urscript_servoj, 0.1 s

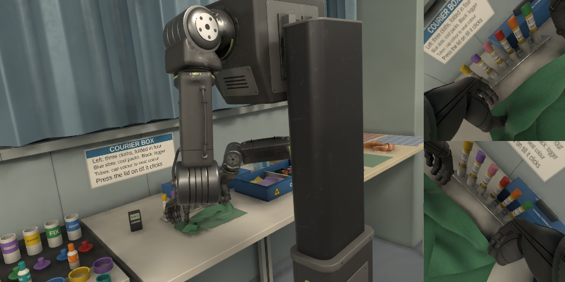R joints -5 14 -35 97 -7 -65 40, 364 -89 25, -21 0 -98, 98 0 -21, 0, tips 15 37 101, 17 50 105, 3 49 104, -11 46 102, -23 47 92. L joints -8 11 -32 94 -20 -50 43, 389 91 17, 1 0 -100, -100 1 -1, 31, tips 12 -18 104, 17 -61 105, 3 -61 105, -11 -62 102, -23 -63 92. Torso joints 913. Base. Camera -464 632 473, 76 -63 -19, -65 -75 -10
servoj([-0.0802, 0.2432, -0.6155, 1.6990, -0.1232, -1.1431, 0.7011]) # right
rq_move(255) # right
set_thumb([0.015, 0.037, 0.101]) # right
set_index([0.017, 0.050, 0.105]) # right
set_middle([0.003, 0.049, 0.104]) # right
set_ring([-0.011, 0.046, 0.102]) # right
set_little([-0.023, 0.047, 0.092]) # right
servoj([-0.1460, 0.2000, -0.5602, 1.6382, -0.3407, -0.8738, 0.7457]) # left
rq_move(156) # left
set_thumb([0.012, -0.018, 0.104]) # left
set_index([0.017, -0.061, 0.105]) # left
set_middle([0.003, -0.061, 0.105]) # left
set_ring([-0.011, -0.062, 0.102]) # left
set_little([-0.023, -0.063, 0.092]) # left
set_torso([0.913])
set_base([0.000, 0.000, 0.0000])

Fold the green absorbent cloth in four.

rq_move(254) # right
set_thumb([0.015, 0.048, 0.096]) # right
set_index([0.017, 0.039, 0.101]) # right
set_middle([0.004, 0.045, 0.103]) # right
servoj([-0.1444, 0.1964, -0.5603, 1.6264, -0.3449, -0.8655, 0.7491]) # left
set_thumb([0.013, -0.018, 0.104]) # left
set_ring([-0.011, -0.061, 0.102]) # left
set_base([0.000, 0.000, -0.0001])
